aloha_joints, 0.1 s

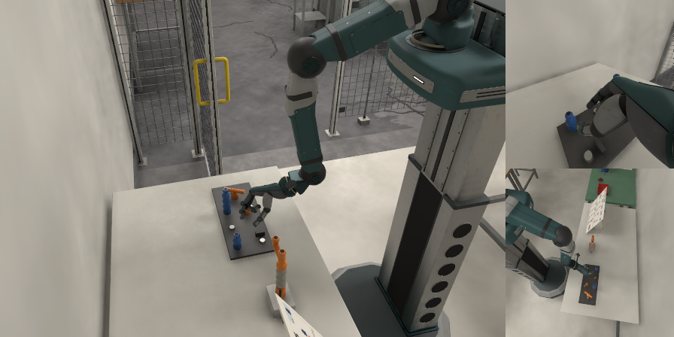R joints 7 106 87 -70 60, 532 -17 851, 56 46 -68, 64 -77 0, 20, tips 15 23 124, 15 71 125, 6 43 74. Torso joints 980. Camera 707 887 1740, -16 -78 -60, -98 22 -2
[0.115, 1.843, 1.516, -1.213, 1.053, 0.20, 0.015, 0.023, 0.124, 0.015, 0.071, 0.125, 0.006, 0.043, 0.074, 0.980]

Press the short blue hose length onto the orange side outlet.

[0.136, 1.872, 1.478, -1.216, 1.081, 0.20, 0.015, 0.023, 0.124, 0.015, 0.071, 0.125, 0.006, 0.044, 0.074, 0.980]
